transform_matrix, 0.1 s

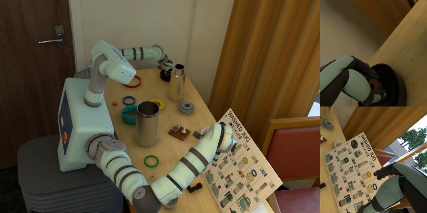R 489 -386 347, 0 0 -100, 88 47 0, 81, tips 13 -10 103, 18 89 104, 3 90 105. L 638 510 27, 3 7 -100, -100 0 -3, 24, tips 13 -19 104, 18 -53 105, 3 -58 105. Base. Camera -42 -1066 1290, 28 69 -67, 95 -31 7
right matrix: -0.474 0.881 -0.004 0.489 0.881 0.474 -0.002 -0.386 0.000 -0.004 -1.000 0.347; gripper: 0.081; thumb: 0.013 -0.010 0.103; index: 0.018 0.089 0.104; middle: 0.003 0.090 0.105
left matrix: 0.005 -1.000 0.029 0.638 -0.997 -0.003 0.075 0.510 -0.075 -0.029 -0.997 0.027; gripper: 0.024; thumb: 0.013 -0.019 0.104; index: 0.018 -0.053 0.105; middle: 0.003 -0.058 0.105
base: 0.000 0.000 0.000

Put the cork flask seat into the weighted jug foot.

right matrix: -0.474 0.881 -0.004 0.489 0.881 0.474 -0.003 -0.386 -0.001 -0.005 -1.000 0.347
left matrix: 0.005 -1.000 0.028 0.639 -0.997 -0.003 0.075 0.510 -0.075 -0.028 -0.997 0.027; gripper: 0.009; thumb: 0.013 -0.029 0.102; index: 0.018 -0.052 0.104; middle: 0.004 -0.050 0.102
